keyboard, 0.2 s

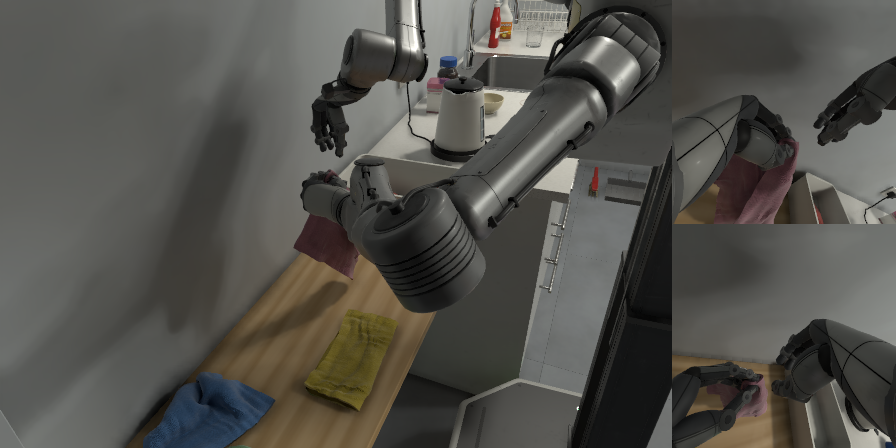R -35 446 993, 0 100 0, -58 0 81, 26, tips 15 29 134, 25 72 135, 6 72 135, -12 73 131. L -43 507 961, 17 24 95, 98 0 -18, 0, tips 18 -47 132, 27 -59 135, 7 -58 134, -11 -54 131. Camera 818, -3 54 84, 100 6 0

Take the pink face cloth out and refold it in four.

R> w2 L> a1 r1 s2 k1 e1
